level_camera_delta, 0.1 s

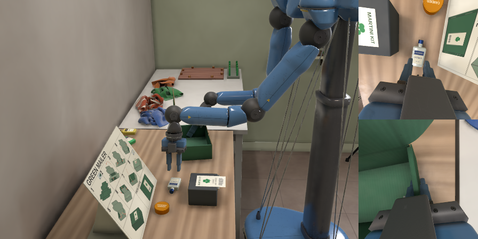R 20 846 1772, -52 85 -3, -6 0 100, 13. L -54 783 1320, -4 98 -20, -98 0 20, 30. Base. Camera 871, -2 39 92, 100 4 0

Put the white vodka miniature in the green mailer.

R499508501500500503491 L499510501500500500535 B500500500
